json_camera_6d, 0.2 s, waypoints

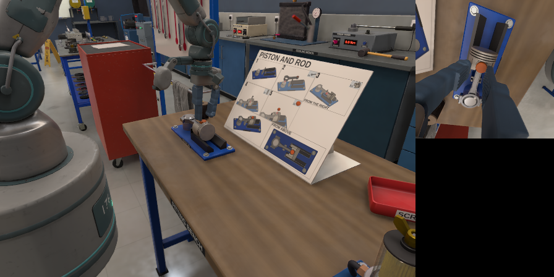R -24 -72 877, -3 91 41, -88 16 -44, 26. Camera 417, -3 -90 -44
{"arm": {"position": [-0.024, -0.072, 0.877], "rotation": [0.469, 0.373, -0.801, -0.882, 0.163, -0.441], "gripper": 0.026}}

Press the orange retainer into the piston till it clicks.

{"arm": {"position": [-0.017, -0.074, 0.880], "rotation": [0.469, 0.375, -0.800, -0.883, 0.218, -0.416], "gripper": 0.026}}
